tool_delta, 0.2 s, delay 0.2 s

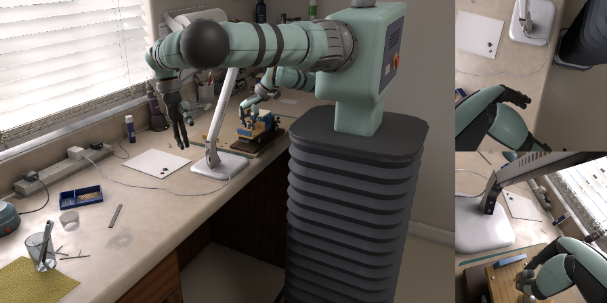R 57 513 1297, 1 100 0, -100 1 7, 5, tips 13 26 104, 13 50 105, 5 38 53. L -115 381 908, 39 57 -72, 27 -82 -50, 81, tips 13 10 103, 18 -89 104, 3 -90 105. Base. Camera 612, -2 43 90, 100 4 0

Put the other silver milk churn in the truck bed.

R500501511501501500495t501511497i502490496m500499501 L500500500500500500500 B500500500
